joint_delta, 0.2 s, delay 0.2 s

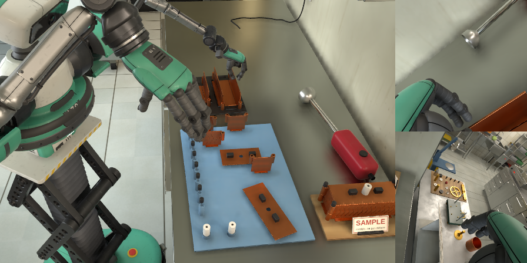R joints 123 34 -73 83 -96 103 -132, 480 -130 578, 0 0 -100, 100 0 0, 96, tips 15 -12 123, 21 106 124, 4 106 125, -13 107 122, -28 104 102. L joints 57 105 -92 83 91 -16 18, 316 710 90, 6 3 -100, -84 -54 -6, 6, tips 15 -35 124, 24 -56 126, 6 -56 125, -10 -42 56, -22 -41 51. Torso joints 385. Base. Camera 720 -552 990, -31 67 -68, 90 43 1

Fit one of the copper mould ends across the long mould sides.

R498501499501499499500500 L560518549636181314885524t500510500i500486500m500487500r500501505l501502507 T501 B500500500
